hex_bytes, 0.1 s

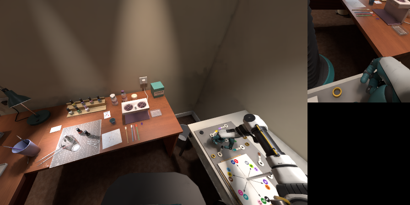R 412 651 252, -14 92 -37, -89 5 45, 23, tips 17 21 106, 17 73 107, 6 44 74, -10 40 66, -21 39 60. Base. Camera 1516, 0 71 70, 100 0 0

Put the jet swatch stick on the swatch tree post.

80D7B48A4803813781C2A800800800800800800800800800800800800800800800800800800
